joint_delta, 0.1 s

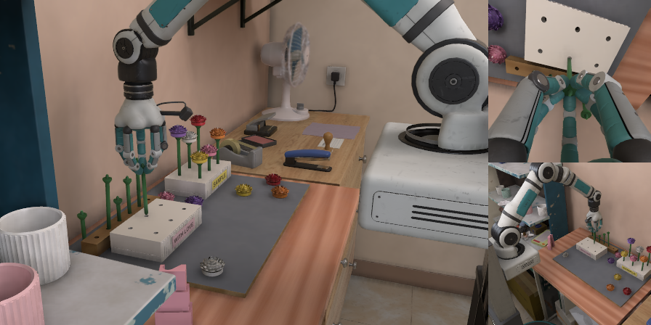R joints 3 40 90 0 50 -55, 652 -29 177, 0 0 -100, 62 79 0, 14, tips 0 -14 147, 14 -5 147, 9 12 147, -9 12 147, -14 -4 146. Torso joints 843. Base. Camera 102 824 521, 33 -89 -32, -94 -35 1

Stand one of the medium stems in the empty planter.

R500507500500493500486t500516490i479507487m488481487r513481486l519507488
